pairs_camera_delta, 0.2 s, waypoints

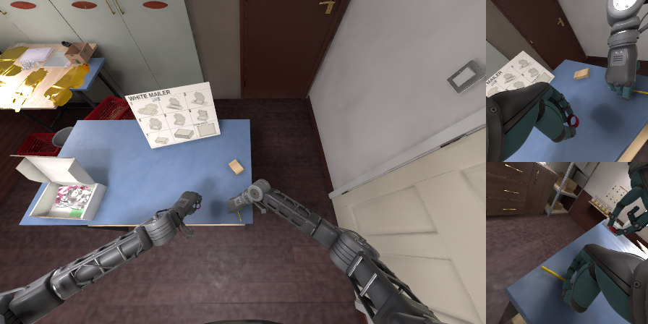R -29 240 811, 0 44 90, -95 27 -13, 0, tips 17 38 106, 19 53 107, 6 44 65, -10 42 58. L -206 188 709, 0 39 92, -26 89 -38, 17, tips 15 -28 124, 24 -64 126, 6 -57 125, -10 -43 57. Base. Head 0 64. Camera 1621, 0 -44 -90

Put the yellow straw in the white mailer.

R: position x=+0 y=-13 z=-25 rotation rx=+0.0 ry=+0.2 rz=+0.4 grip=+1 thumb thumb_x=+1 thumb_y=+3 thumb_z=-2 index index_x=+0 index_y=-3 index_z=-2 middle middle_x=+0 middle_y=+0 middle_z=+0 ring ring_x=+0 ring_y=+0 ring_z=+0 | L: position x=+0 y=+0 z=+0 grip=-15 thumb thumb_x=+1 thumb_y=-8 thumb_z=-2 index index_x=-1 index_y=+7 index_z=-2 middle middle_x=+0 middle_y=+1 middle_z=-1 ring ring_x=+0 ring_y=+0 ring_z=+0 | base forward=+0 left=+0 turn_left=+0.0
